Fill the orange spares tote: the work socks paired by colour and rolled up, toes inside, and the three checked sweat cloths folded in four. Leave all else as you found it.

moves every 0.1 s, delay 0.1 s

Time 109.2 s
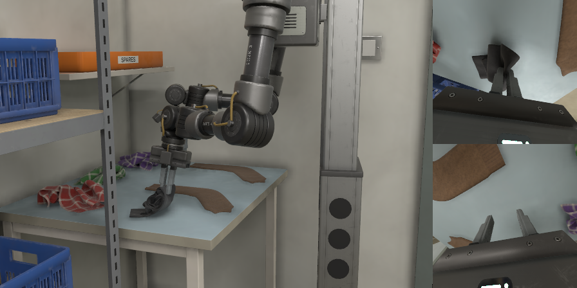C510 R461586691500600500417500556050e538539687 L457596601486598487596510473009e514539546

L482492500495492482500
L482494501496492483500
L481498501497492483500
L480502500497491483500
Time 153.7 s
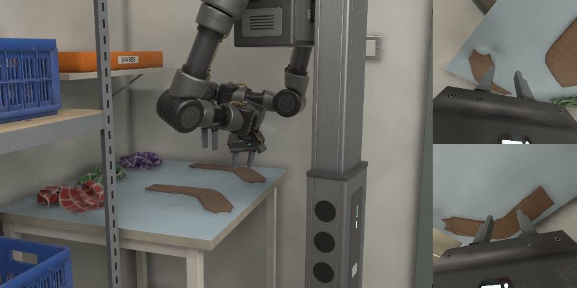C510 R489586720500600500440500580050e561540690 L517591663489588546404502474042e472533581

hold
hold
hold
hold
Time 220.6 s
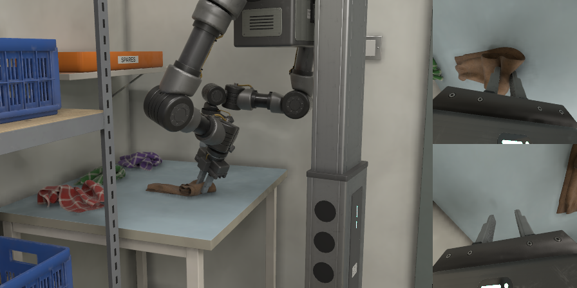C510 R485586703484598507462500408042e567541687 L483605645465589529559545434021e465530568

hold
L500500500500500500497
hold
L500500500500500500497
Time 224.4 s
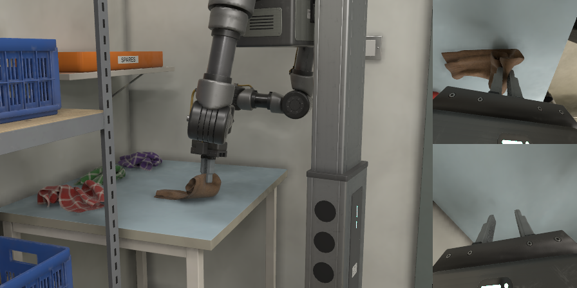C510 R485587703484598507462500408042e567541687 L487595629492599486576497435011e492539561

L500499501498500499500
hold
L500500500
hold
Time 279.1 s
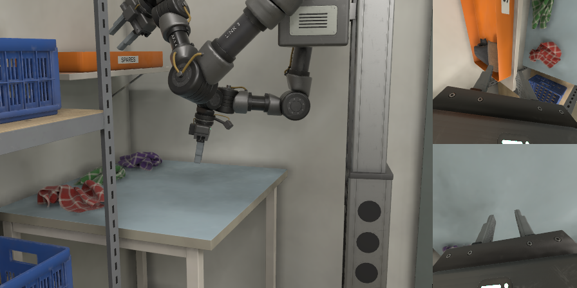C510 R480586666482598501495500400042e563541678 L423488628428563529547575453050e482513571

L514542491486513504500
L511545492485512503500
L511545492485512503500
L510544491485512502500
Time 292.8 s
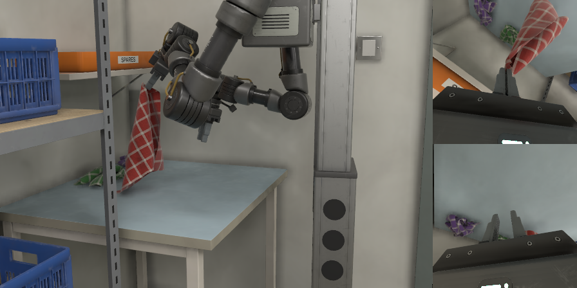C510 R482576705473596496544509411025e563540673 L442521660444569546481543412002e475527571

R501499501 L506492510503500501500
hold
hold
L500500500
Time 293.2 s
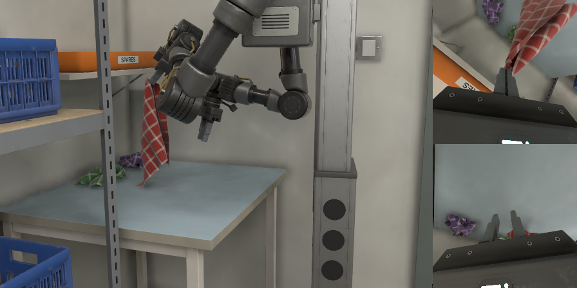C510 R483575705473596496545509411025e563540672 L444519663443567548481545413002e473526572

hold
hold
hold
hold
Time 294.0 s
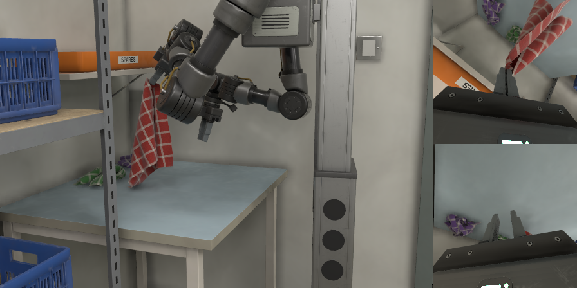C510 R483575705473596496545509411025e563540672 L444519663443567548481545413002e473526572

hold
hold
hold
hold
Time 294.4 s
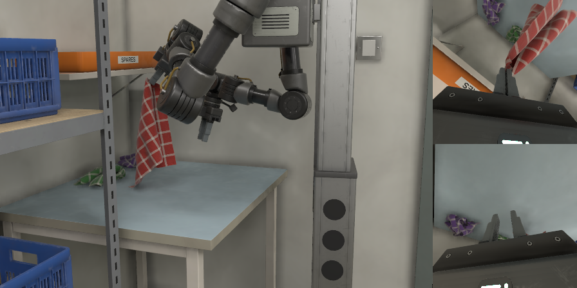C510 R483575705473596496545509411025e563540672 L444519663443567548481545413002e473526572

hold
hold
hold
hold
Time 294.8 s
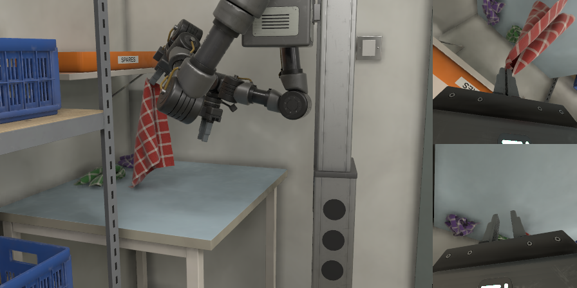C510 R483575705473596496545509411025e563540672 L444519663443567548481545413002e473526572

hold
hold
hold
hold
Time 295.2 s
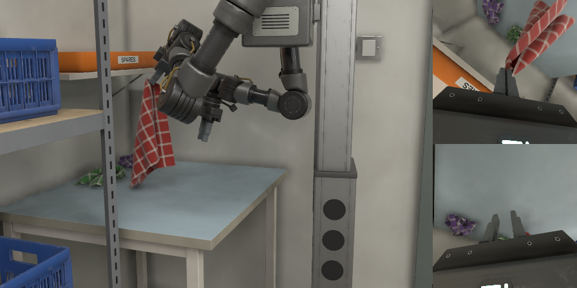C510 R483575705473596496545509411025e563540672 L444519663443567548481545413002e473526572

hold
hold
hold
hold
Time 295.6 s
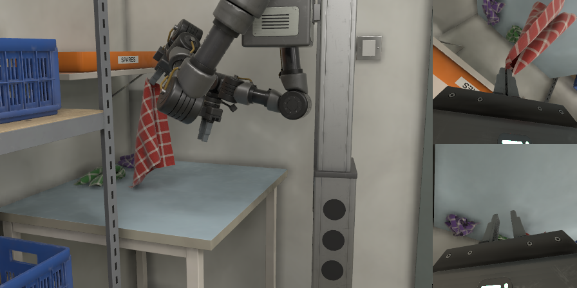C510 R483575705473596496545509411025e563540672 L444519663443567548481545413002e473526572

hold
hold
hold
hold
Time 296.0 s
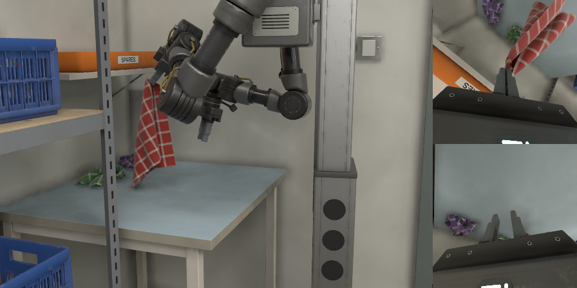C510 R483575705473596496545509411025e563540672 L444519663443567548481545413002e473526572

hold
hold
R500501498500501500500 L501506494499500499500
R500501495500502499500 L501513487498499497500
R499502492500504499500 L502523478496498496500
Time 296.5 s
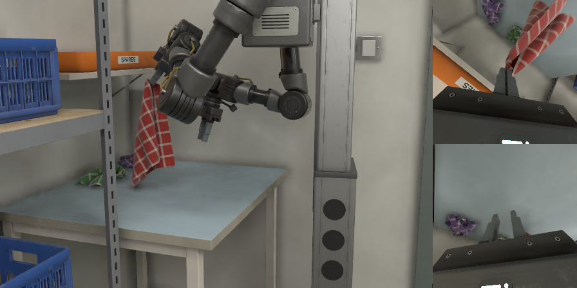C510 R482576705473596496544509411025e564540673 L444521662444568547481545413002e475527571

R499503489500506499500 L502528473494497495500e517512480
R498503488499507499500 L502532470493496495500e518512478
R498503487499507498500 L502533469493496494500e519511478
R497503488499507498500 L502533468493496494500e517510476
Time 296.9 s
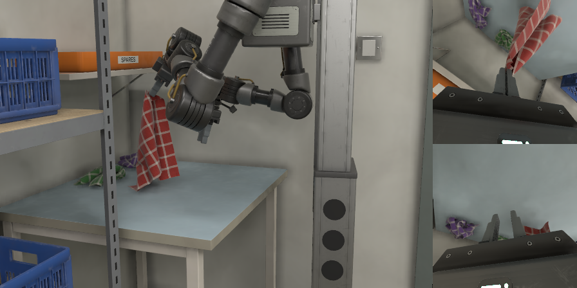C510 R482577701474597498538508408025e566540677 L445530653447574541486540409002e480531565

R498504487499507499500 L503533469493496494500e518509477
R497503487499508499500 L503533468494496494500e520509478
R498501486499509498500 L503532468495496493500
R498501485499509498500 L504532469495495492500
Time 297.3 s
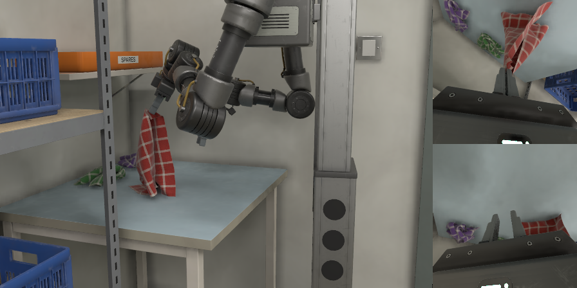C510 R481578696477597500527506404025e568540688 L446545639452582531495532405002e490535554

R499501485498510498500 L504532469495495492500
R499502485498510498500 L504532469495495493500
R498501485498510498500 L504532468495495492500
R498501485499510498500 L504531468495495492500
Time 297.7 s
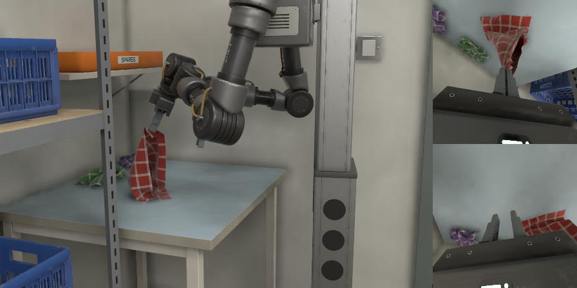C510 R481579691479598501516504401025e567540694 L447556629458588523503527404002e498538550

R498501485499511498500 L504531468495495492500
R499501485499511498500 L505532468495495493500
R499501484498512497500 L505531469495495492500
R499501482498513497500 L505531468496495492500
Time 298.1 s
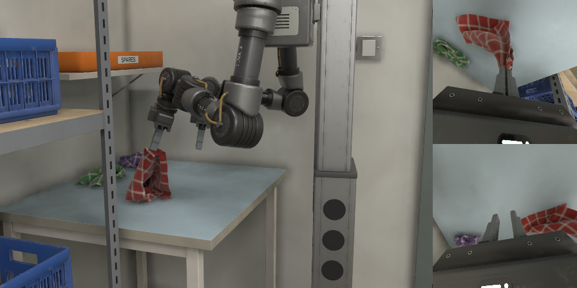C510 R480579684483598503500503400025e562539702 L449570615468594514513519403002e512540546

R499502481498514497500 L505531468497495492500
R499502482498515498500 L505531468497494493500
R499501482498515498500 L506530468497494493500
R499501482498515498500 L506530468497494493500
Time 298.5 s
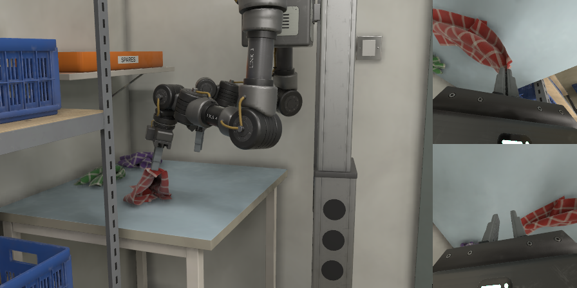C510 R479580677486599503480501402025e556539704 L451582602477597508522513403002e522541548

R499502482498515497500 L505529469497495492500
R499503483498516498500 L505526471497495493500
R500503485498516498500 L505522473497495495500
R501503489498514499500 L505516478498496497500
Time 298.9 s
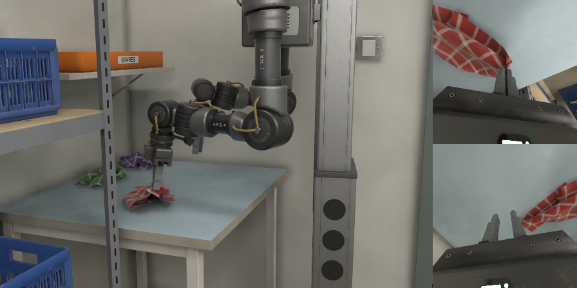C510 R479581670490599504460499408025e551540703 L453593590487599503530507405002e529541550

R501502492498512499500 L504510484499497497500
R500501496499508500500 L503505491
R500501498 L501503495
R500501500500502500500
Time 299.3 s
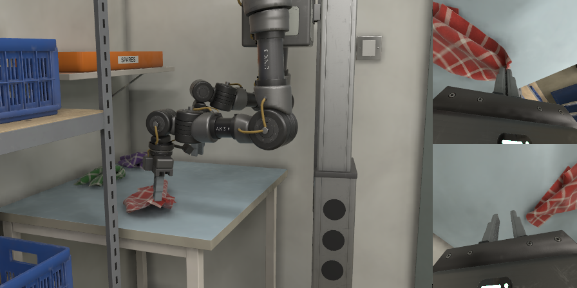C510 R479581667492600503448498415025e550540702 L455596585490599502533505406002e531541551

hold
hold
hold
hold
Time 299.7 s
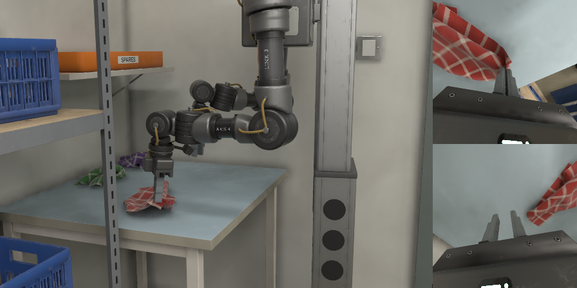C510 R479582667492600503446498416025e550540702 L455597584490599502533505406002e531541551

R500500499
R501501492500500499500 L500499497500502500500
R502502483499502499500 L500499493499504500500
R504504471499503499500 L500499489499506500500
R505505463498504498500 L499499486499508500500
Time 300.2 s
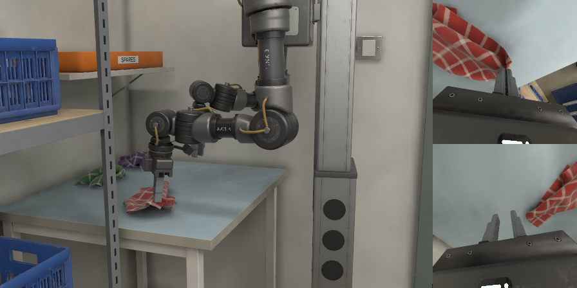C510 R480582663493600503445498417025e548540701 L454596583490599501530504405002e532541551

R503506459498504498500 L499499485499509500500
R500506459498505499500 L499499485499509500500
R497508459499505500500 L499499485499508500500
R494508461499505500500 L499498487499507500500
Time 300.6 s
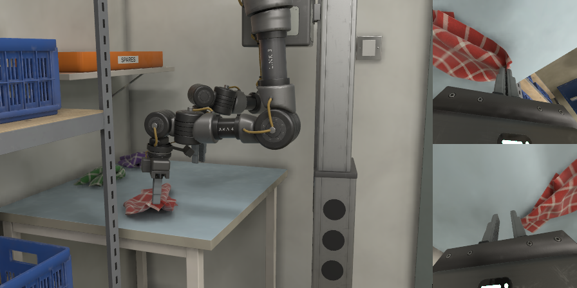C510 R481585648495600501440498420025e542541693 L454596577490599502518503402002e534541554

R493507468499504500500 L499498489499506500500
R494505475499503500500 L500499492499505500500
R496503484499502500500 L500499494
R498502491 L500499497499502500500
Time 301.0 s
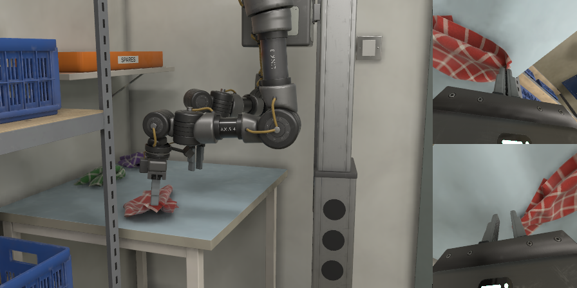C510 R478587637495600501436497423025e538541687 L454596573490600502511503401002e535541554

hold
R500501499
hold
R500500500
hold
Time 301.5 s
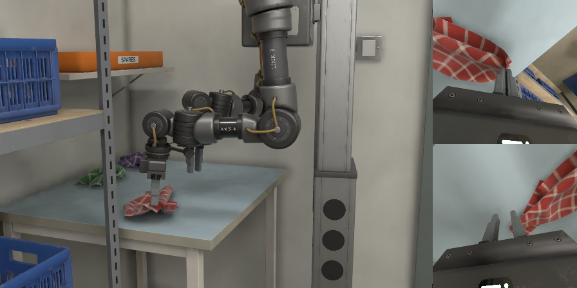C510 R478588634495600500436497424025e537540685 L454595572490600501510502400002e535541554

hold
Re504501498
hold
Re509501495
R500499500500500500511 L500499501501500501500
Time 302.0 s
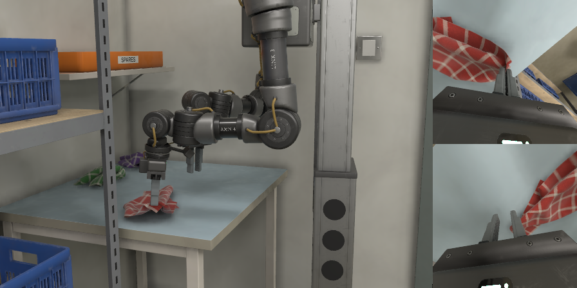C510 R478588634495600500436497424025e538541685 L454595572490600501510502400002e535541554

R500499502499498501500 L497493505501499502500
R500499504499494502500 L494486510501497503500
R500498507498490503500 L490477517502495504500
R500497509498488504500 L488471522503494505500
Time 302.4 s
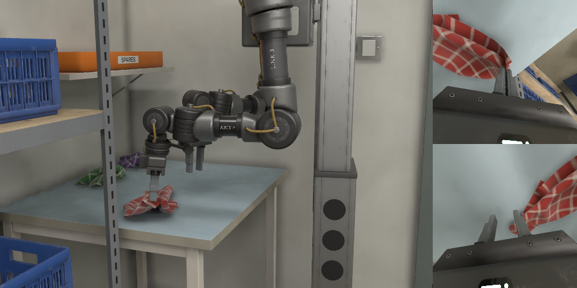C510 R478587635493600498441494419036e542541685 L452591576486599502513504401002e534541553

R500497510498487504500 L486468525504493506500
R500497510498486505500 L486467525503493507500
R500496509497486505500 L486467525503493507500
R500496509498486505500 L486467524504494506500
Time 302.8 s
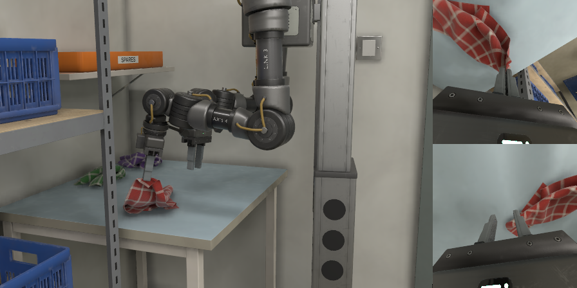C510 R478586639488599494455489411036e547541686 L447579585478598504521509403002e529541551

R499497509498487505500 L487467525505494506500
R498497510499488506500 L488466526506494507500
R498498510499489507500 L489466526507494508500
R497497510499489508500 L489466526508494508500
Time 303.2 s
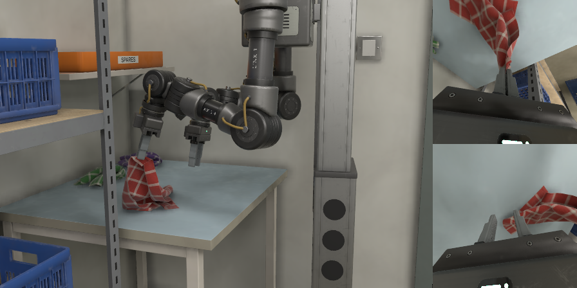C510 R477585643481598488474484405036e555541686 L441565595468594509528519406002e518541548

R497498510499489508500 L489467526507493508500
R497498510499489509500 L489466526507493508500e474497502
R497497510500489509500 L489466526507494507500e474497505
R497497510499489508500 L489465526508494507500e473496507
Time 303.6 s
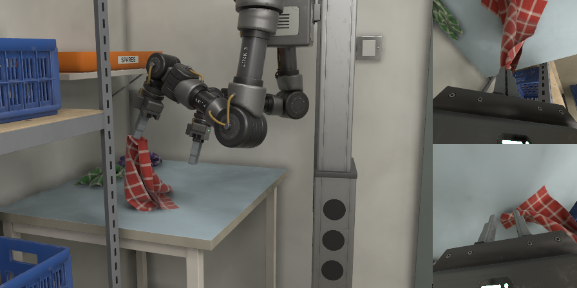C510 R476584647472595484491481402036e563541685 L437551605457589515534531411002e508540549

R497497510499489508500 L490465526507494508500e469494504
R497498509499489508500e519495471 L490466526508494508500e468493505
R497498508501488510500e514496485 L490470526508494507500e470492509
R496498509502487512500e512497496 L491473528509495505500e473492512
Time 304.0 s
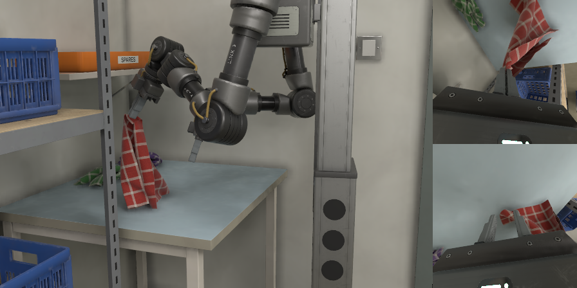C510 R475583650465591478509480402036e570539675 L433538616447582519538543418002e496537551

R495498509502486513500e510498508 L492474530509495505500e473491513
R495498510502486513500 L493474531509495505500e472490513
R495498509502486513500 L492474530509495506500e471488514
R496498507502487514500 L492475529509495505500
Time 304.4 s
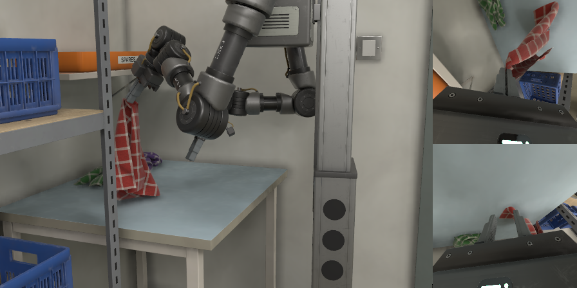C510 R473582654454584473530486406036e573539679 L430528627439576524540555427002e484533556

R495498506502487515500 L493475528509495504500
R495499506502489514500 L496477526510496503500
R496499506502491512500 L498482521509497502500
R497500505501494510500 L499487515507498500500
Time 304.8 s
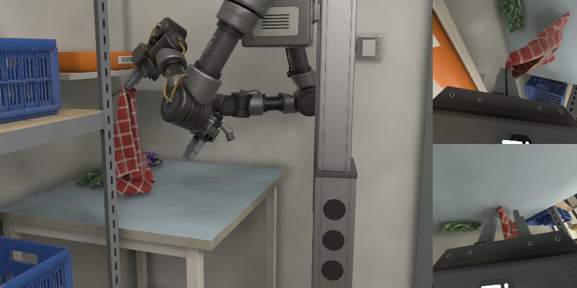C510 R471582656443576467546496411036e577538687 L428519637434569529541566437002e476529561

R498500502501496506500 L499492509504498500500
R499500501501498504500 L499496505503499500500
hold
L500500500
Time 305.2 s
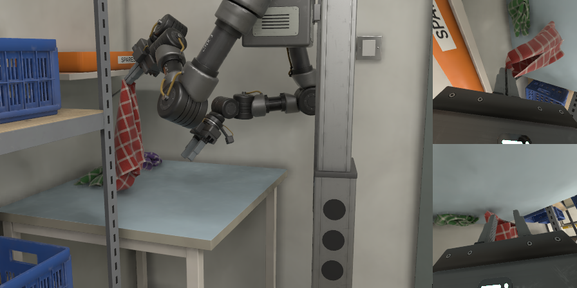C510 R470582657440572466550500413036e578538689 L427517640434568531542568440002e475528563

hold
hold
hold
hold
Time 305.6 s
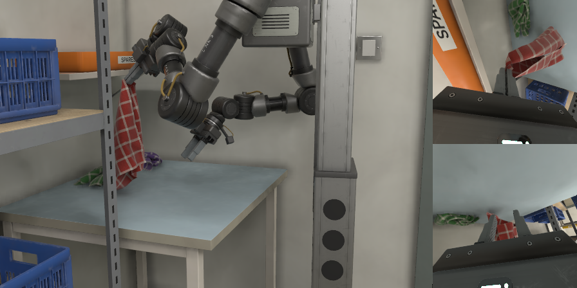C510 R471582657440572466550500413036e578537689 L428517640434568532542568440002e475528563

hold
hold
hold
hold
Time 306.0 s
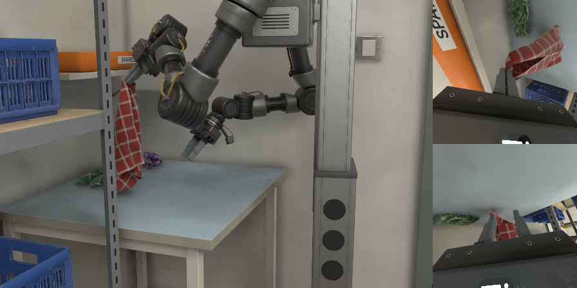C510 R470582657440572466550500413036e578537689 L428517640434568532542568440002e475528563

hold
hold
hold
hold
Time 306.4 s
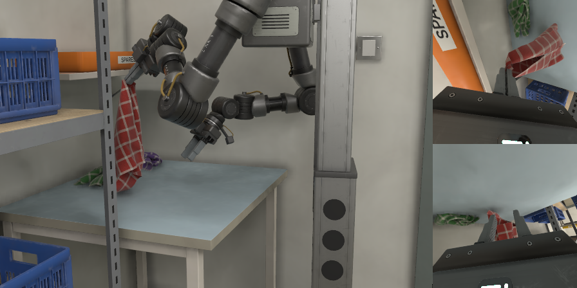C510 R470582657440572466550500413036e578537689 L428517640434568532542568440002e475528563

hold
hold
hold
hold
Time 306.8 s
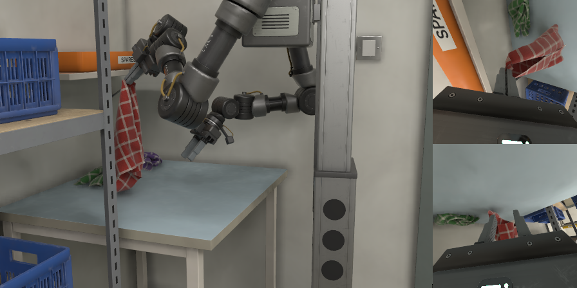C510 R470582657440572466550500413036e578537689 L428517640434568532542568440002e475528563

hold
hold
hold
hold
